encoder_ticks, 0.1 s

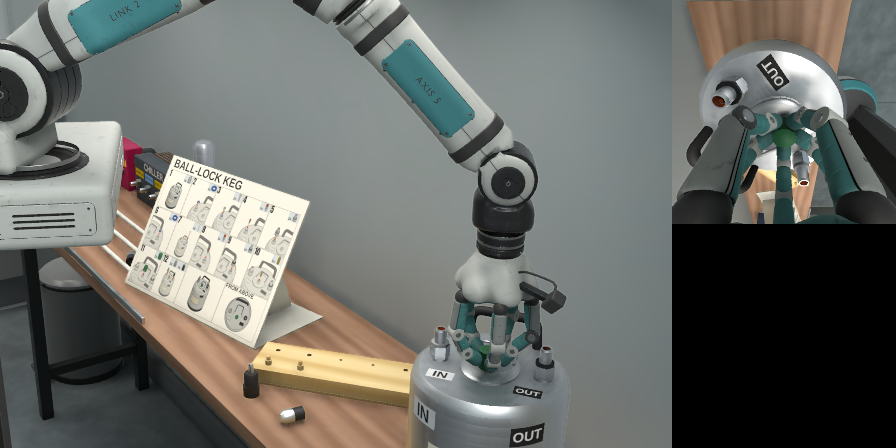R joints 17 52 84 0 44 -168, 645 -181 266, 0 0 -100, -87 50 0, 21, tips 0 -17 145, 17 -5 145, 11 15 145, -11 15 145, -17 -5 145. Torso joints 872. Base. Camera 252 -1190 859, 17 92 -36, 99 -17 2
2245,2645,3001,2050,2546,141,21,0,-17,145,17,-5,145,11,15,145,-11,15,145,-17,-5,145,872,0,0,2048

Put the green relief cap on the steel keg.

2244,2648,3001,2051,2545,391,6,0,1,134,-6,2,131,-6,-5,128,6,-6,128,8,2,127,872,0,0,2048
